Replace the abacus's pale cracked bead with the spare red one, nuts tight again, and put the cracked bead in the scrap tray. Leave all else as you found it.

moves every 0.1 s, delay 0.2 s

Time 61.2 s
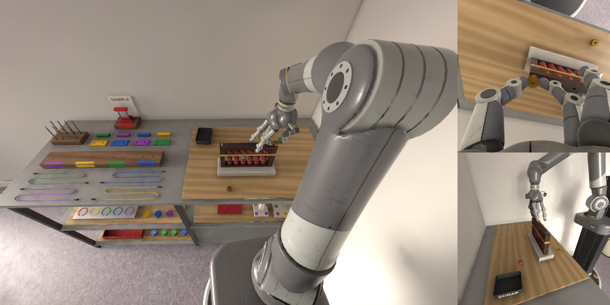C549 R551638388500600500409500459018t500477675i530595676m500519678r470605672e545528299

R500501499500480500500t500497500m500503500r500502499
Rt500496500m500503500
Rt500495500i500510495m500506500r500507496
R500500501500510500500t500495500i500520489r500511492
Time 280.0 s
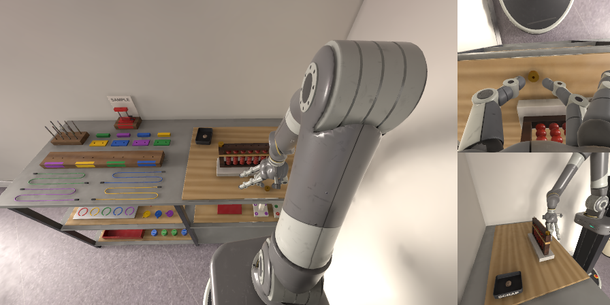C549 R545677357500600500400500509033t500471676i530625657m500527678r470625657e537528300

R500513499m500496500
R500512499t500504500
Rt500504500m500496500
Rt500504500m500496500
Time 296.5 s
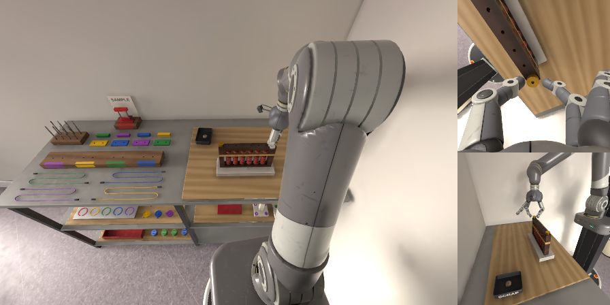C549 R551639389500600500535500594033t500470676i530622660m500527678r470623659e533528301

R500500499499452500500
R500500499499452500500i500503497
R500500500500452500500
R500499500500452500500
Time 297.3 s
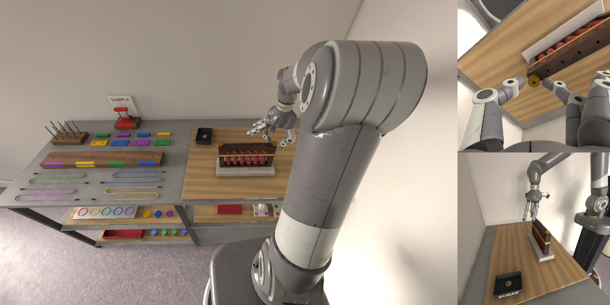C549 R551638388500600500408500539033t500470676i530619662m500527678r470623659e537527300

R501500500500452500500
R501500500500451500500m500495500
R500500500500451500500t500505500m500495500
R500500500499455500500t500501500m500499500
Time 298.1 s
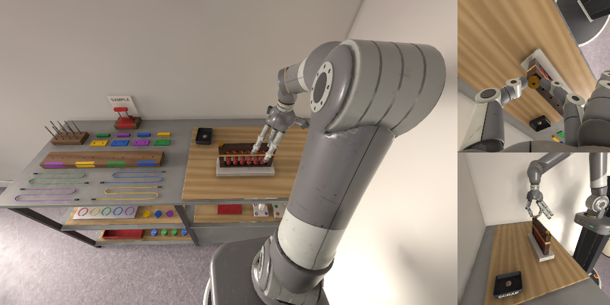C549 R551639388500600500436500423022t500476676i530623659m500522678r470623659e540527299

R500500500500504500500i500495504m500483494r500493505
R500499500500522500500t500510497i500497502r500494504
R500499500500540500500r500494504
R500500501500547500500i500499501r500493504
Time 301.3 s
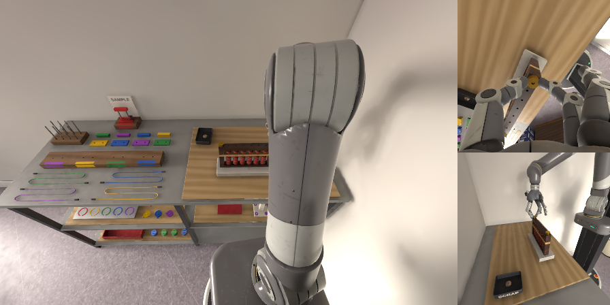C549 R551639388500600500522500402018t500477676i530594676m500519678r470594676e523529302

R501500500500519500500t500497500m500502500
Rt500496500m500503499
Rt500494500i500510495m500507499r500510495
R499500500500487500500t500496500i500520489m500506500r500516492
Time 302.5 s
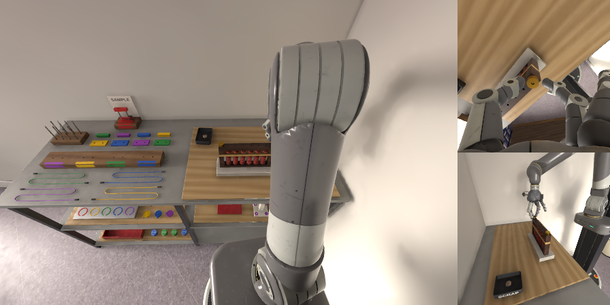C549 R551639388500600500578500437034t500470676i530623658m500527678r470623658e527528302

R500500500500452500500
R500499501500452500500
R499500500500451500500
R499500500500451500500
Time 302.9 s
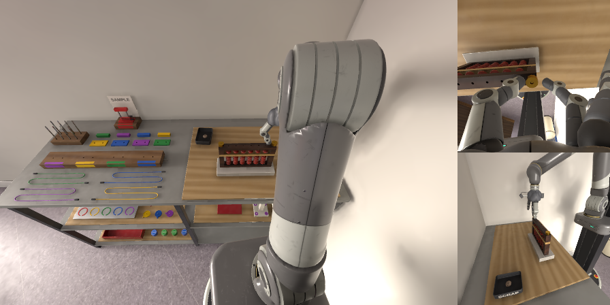C549 R551639388500600500600500508034t500470676i530624657m500527678r470624657e530528301

R500500500500452500500
R500500500500452500500
R500500500499452500500
R499500500499452500500
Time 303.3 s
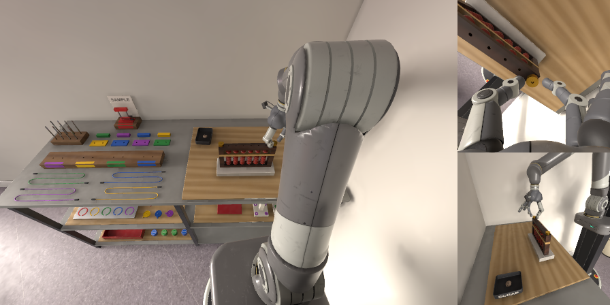C549 R551639389500600500559500580034t500470676i530624657m500527678r470624657e532528301

R499500500500451501500
R500500499500451501500
R500500499500452500500
R500500500500452500500
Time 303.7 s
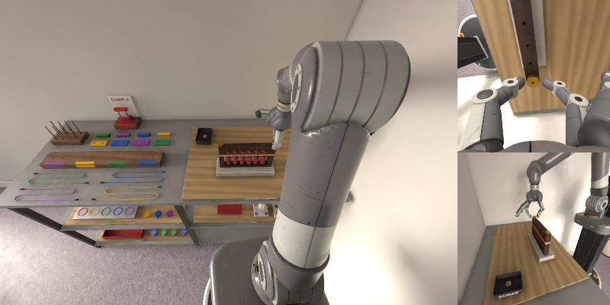C549 R551639389500600500497500600034t500470676i530624657m500527678r470624657e535528301

R500500500500451500500
R500500500500452500500
R500500499500452500500
R500499499500452500500
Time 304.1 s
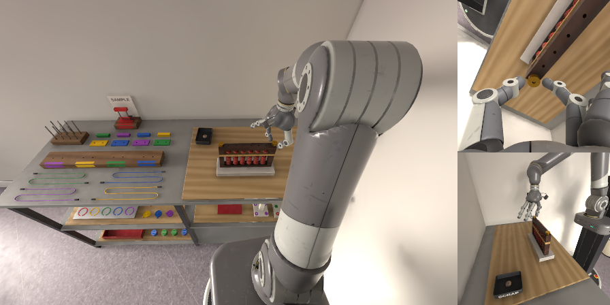C549 R551639388500600500429500571034t500470676i530624657m500527678r470624657e536527300

R500499500500452500500
R500500500500451500500t500505500m500495500
R501501500500451500500
R501500499500452500500t500505500m500495500
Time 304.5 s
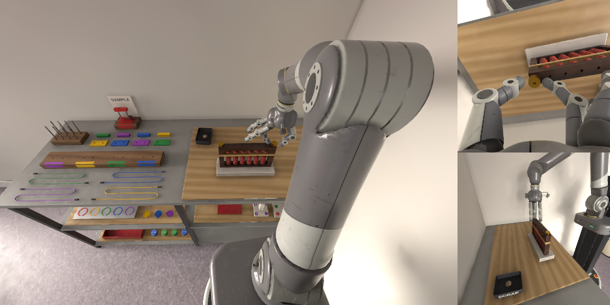C549 R551638388500600500400500503034t500470676i530624657m500527678r470624657e538527300

R501500499500452500500t500505500m500495500
R500500500500455500500t500502499m500496499r500500501
R500500501500472500500t500506498i500496503m500491497r500498502
Rt500510496i500493506m500485494r500493506
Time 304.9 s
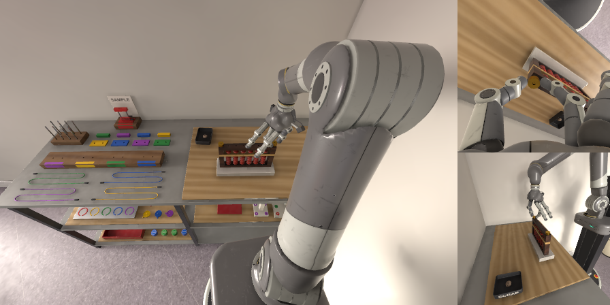C549 R551639388500600500425500434022t500476676i530624657m500522678r470624657e540527299

Rt500511496i500492506m500483493r500491508
Ri500492506m500483494r500491507
R500499500500504500500i500492506r500494504
R500499500500521500500i500492505r500495504
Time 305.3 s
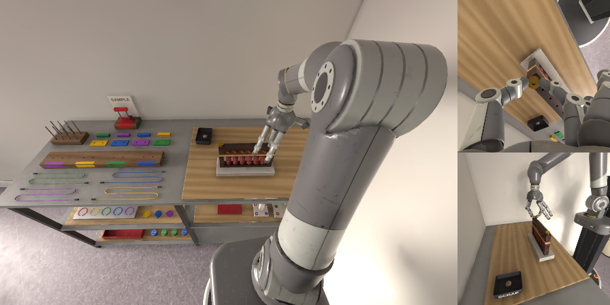C549 R551639388500600500436500423019t500478675i530617662m500520677r470615665e540527299

R500499500500539500500i500492505r500494504
R500499500500547500500i500492505r500494504
R500499501500549500500i500493504r500496502
R500499501500549500500i500493504r500498501
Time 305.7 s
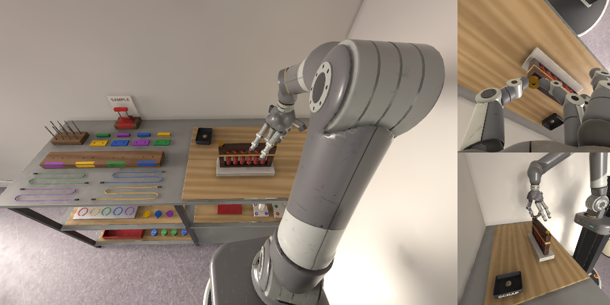C549 R551639388500600500407500463019t500478675i530607669m500520678r470607671e539527299

R500499501500549500500i500493504r500498501
R501499501500549500500i500494503r500496502
R501499502500549499500i500494503
R501499502500548499500
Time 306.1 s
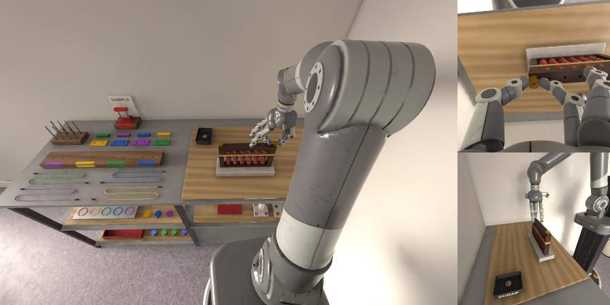C549 R550639388500600500404500529018t500478675i530600673m500520678r470605672e538527300

R502499501500548500500i500497502r500496502
R502499501500549500500
R502499501500549500500
R502499501500549500500r500497501
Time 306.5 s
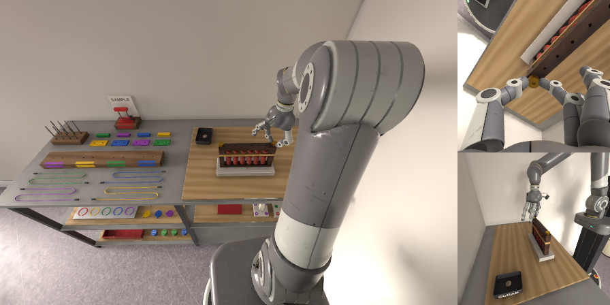C549 R550639388500600500450500587018t500478675i530595676m500520678r470600674e536528301

R503499501500549500500
R503499501500549499500
R503500500500548499500r500498501
R503500500500548500500
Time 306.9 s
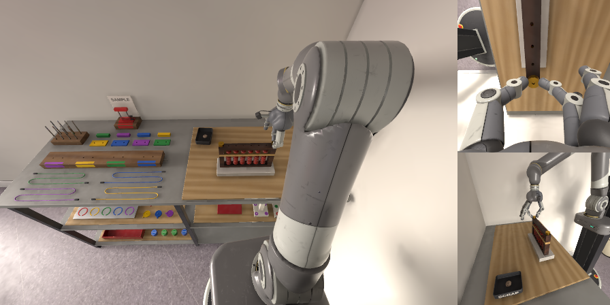C549 R551639389500600500524501597018t500477675i530595676m500519677r470596676e534528301

R503499500500549500500
R503499499500549499500
R502500499500549499500
R502500499500549500500
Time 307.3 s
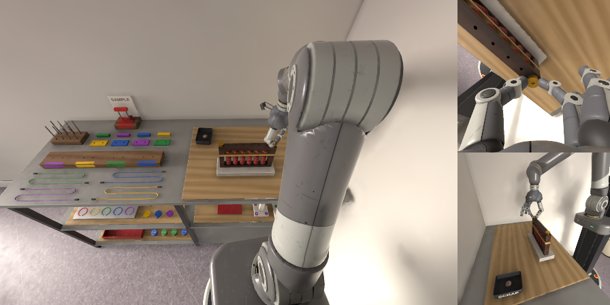C549 R551639389500600500589500546018t500476675i530595676m500518677r470595676e532528301

R502499499500549500500
R502499499500548500500
R502500499500548500500e490501501
R502499499500550499500
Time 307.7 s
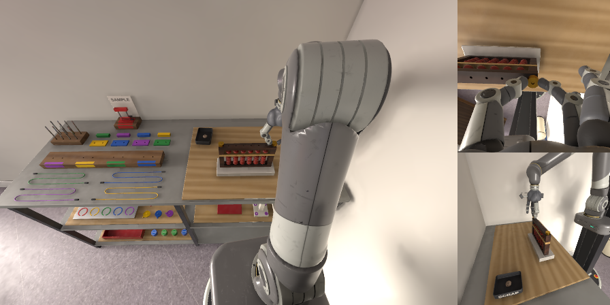C549 R551639388500600500598500482018t500476675i530595676m500518677r470595677e529528302

R501499499500551499500
R501500499500551500500
R501499499500551500500m500487495
R501499500500551500500t500506499m500494498
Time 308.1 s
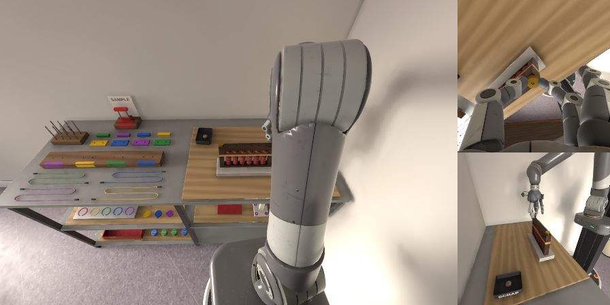C549 R551639388500600500558500418018t500476675i530595676m500518677r470595677e525529302

R501499500500551500500t500499500m500501500
R501499500500539499500t500498500m500501500
R501500499500518499500t500496500m500502500
Rt500496500m500502500
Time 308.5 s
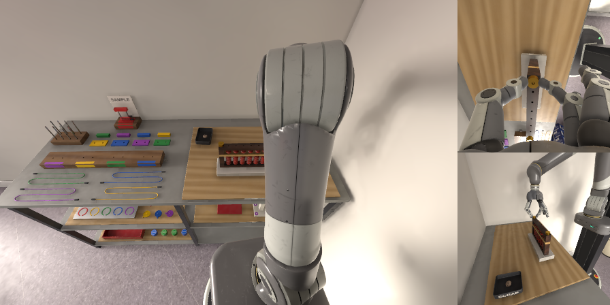C549 R551639388500600500485500401021t500476676i530595676m500521678r470595677e521529303

R499500500t500494500i500510495m500506500r500510495
R499500501499488500500t500497500i500519490r500517491
R500500500499467500500i500523486r500521487
R501500500500453501500i500518487r500519487
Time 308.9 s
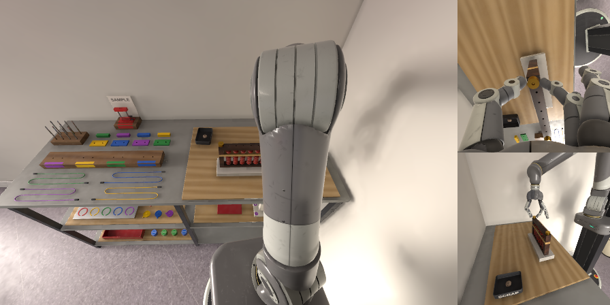C549 R551638388500600500479500402029t500471676i530599674m500524678r470599675e521529303

R501500500500449501500i500511491
R501500500500449500500i500508493r500509493
R500500501500449500500
R500500500500449500500
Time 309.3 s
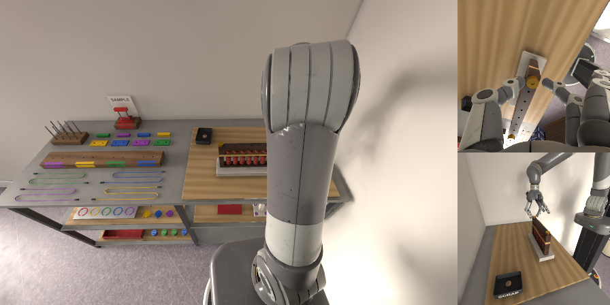C549 R551639388500600500556500417033t500470676i530619662m500527678r470622660e525529302

R500500500500451500500i500505496r500502498
R500500500500451501500
R500500500500451501500r500502498
R500500501500452500500r500503497
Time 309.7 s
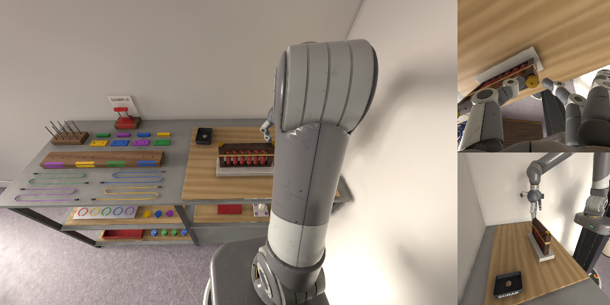C549 R551639388501600500596499471033t500470676i530622660m500527678r470623659e528528302

R500500500500452500500
R499500500500452500500
R500500500500452500500
R500500500500451500500
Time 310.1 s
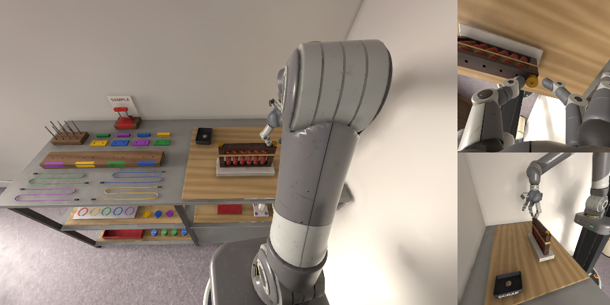C549 R551639389500600500585500553033t500470676i530625657m500527678r470622659e531528301

R500500500500451500500
R499500500500452500500
R499499500500452500500
R500500500499452500500
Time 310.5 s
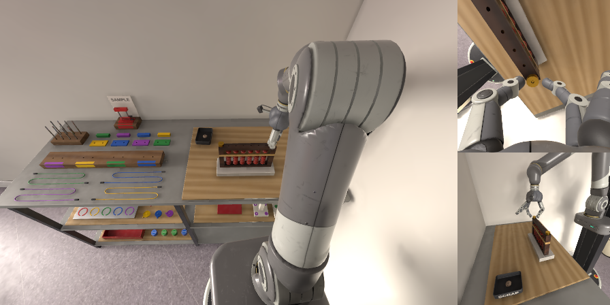C549 R551639389500600500534500594033t500470676i530625657m500527678r470622659e533528301

R500500499499452500500
R500500499500451500500
R500500499500451500500
R500500500500452500500
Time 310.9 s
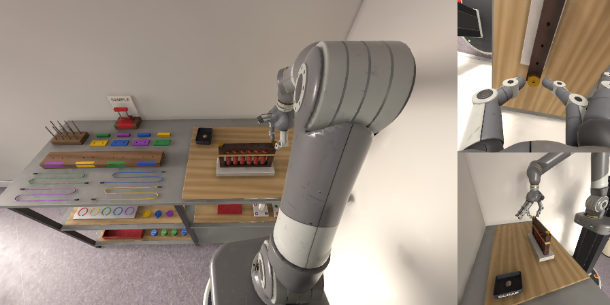C549 R551639388500600500461500592033t500470676i530625657m500527678r470622659e535527300

R500500500500452500500
R500500499500452500500
R500499499500452500500
R500499500500451500500t500505500m500495500r500503497
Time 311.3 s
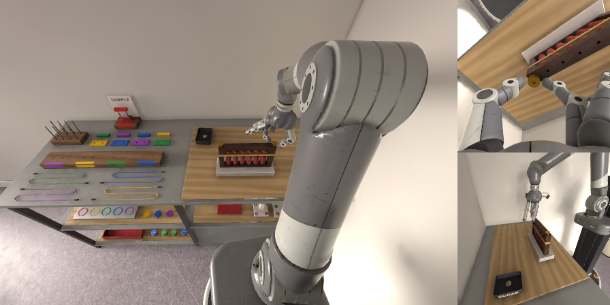C549 R551639388500600500408500540033t500470676i530625657m500527678r470622659e537527300

R501500500499451500500
R501500500499452500500m500495500
R500500500500452500500t500505500m500495500r500503497
R500500500500455500500t500501500m500498499
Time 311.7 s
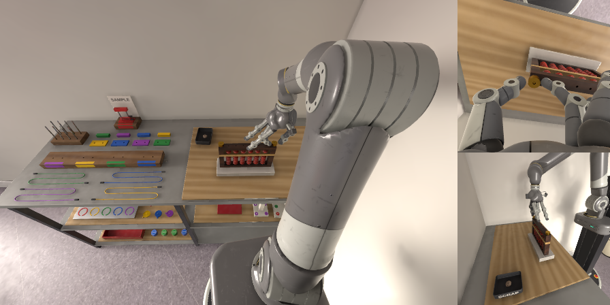C549 R551639388500600500406500466026t500474676i530625657m500524678r470622660e539527300

R501500500500472500500t500503499i500498501m500494498r500502498
Rt500506498i500495504m500489496r500499501
R500500500t500510496i500493506m500483493r500495504
Ri500492506r500492506
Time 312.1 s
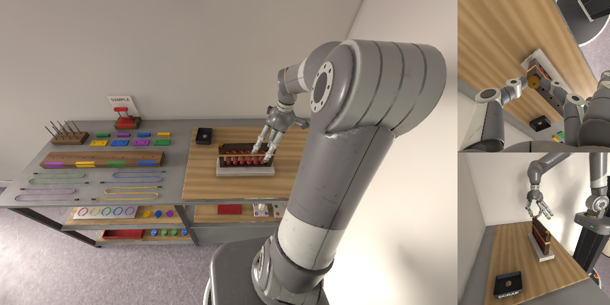C549 R551639388500600500436500423021t500477675i530623658m500522678r470621661e540527299

R500500500500504500500t500510497i500492506m500483494r500492506
R500500500500521500500i500492506r500492506
R500499500500539500500i500492505r500492505
R500499501500547500500i500492505r500494504
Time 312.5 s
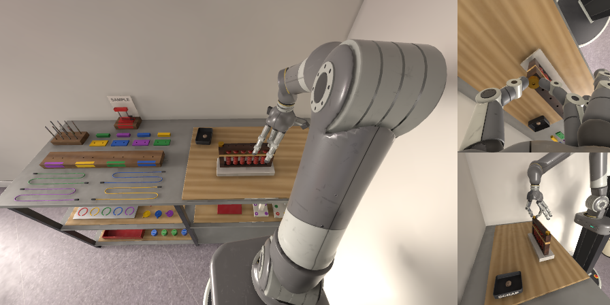C549 R551639388500600500431500428018t500478675i530614665m500520677r470613667e540527299

R500500501500549500500i500492505r500498501
R500500501500549500500i500492505r500496502
R500500501500549500500i500492505
R501500502500549500500
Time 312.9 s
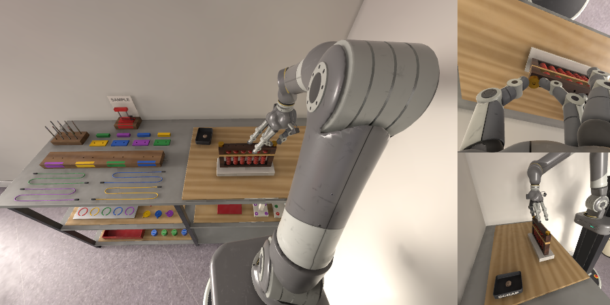C549 R551639388500600500400500501018t500479675i530604672m500520678r470606671e538527300

R501500502500548500500i500496502r500496502
R501500502500548500500
R502500501500549499500r500496502
R502500501500549499500i500498500r500496502
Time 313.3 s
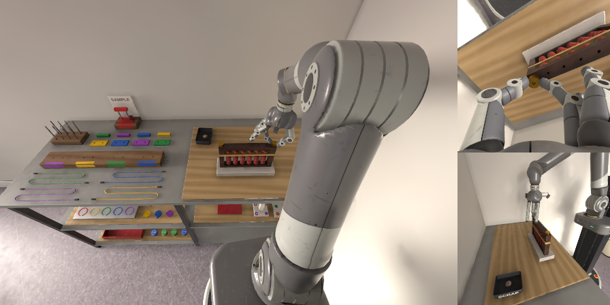C549 R550639388500600499422500562018t500478675i530598675m500520678r470602673e537528301

R502500501501549500500
R503500501501549500500i500498501r500497501
R503500501500548500500
R503500501500548500500
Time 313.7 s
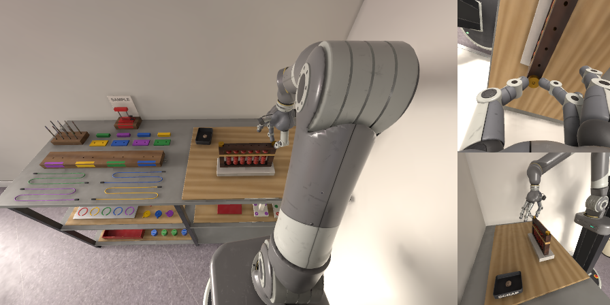C549 R550639388500600500486500599018t500478675i530595676m500520678r470598675e535528301

R503500501500549500500t500510496r500498500
R503500500500549500500
R503500500500549499500
R503500499500549499500
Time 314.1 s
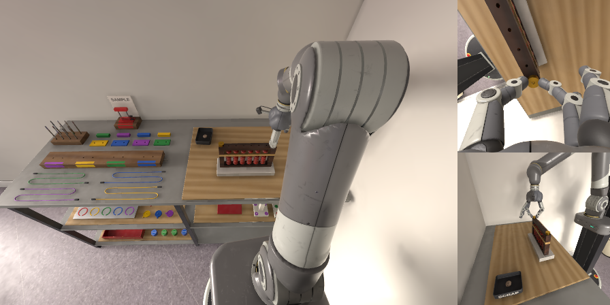C549 R551639389500600500565500576018t500477676i530595677m500519677r470594676e533528301

R503500499500549500500
R503500499500549500500
R502500499500549500500
R502500499500548500500
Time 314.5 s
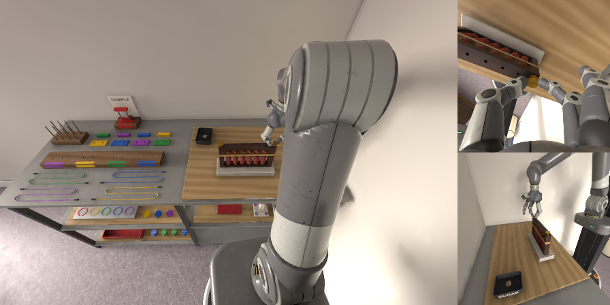C549 R551639389500600500598500519018t500476676i530595677m500518677r470594676e530528301

R502500499500548500500
R502500499500550499500
R501500499500551499500
R501500499500551500500m500486495e489502502
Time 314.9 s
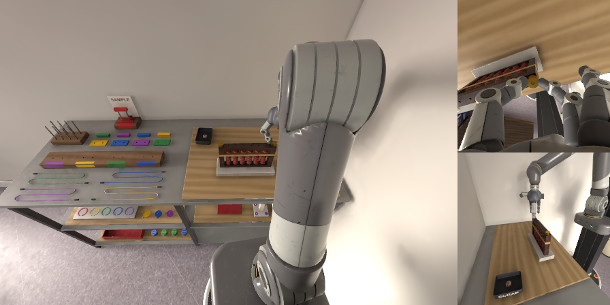C549 R551639388500600500585501447018t500476676i530595677m500518677r470594676e528528302

R501500499500551500500
R500500498499552500500
R497500498499552500500
R495500499499539500500
